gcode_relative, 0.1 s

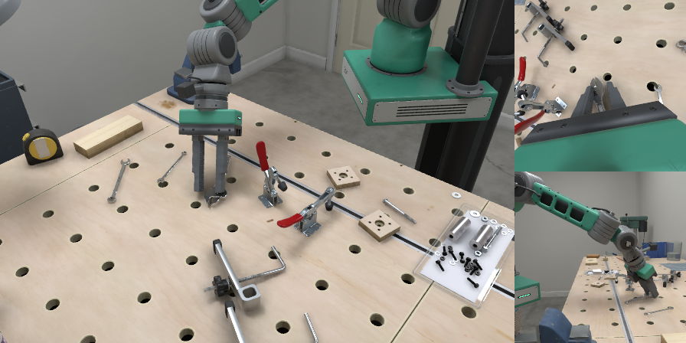R 561 443 22, 8 57 -82, 95 -29 -12, 31. Camera 508 1107 566, -5 -79 -61, -100 7 -1

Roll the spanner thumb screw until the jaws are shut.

G91 G1 X0.8 Y0.5 Z-1.4 A0.0 B0.0 C0.0 S31.4
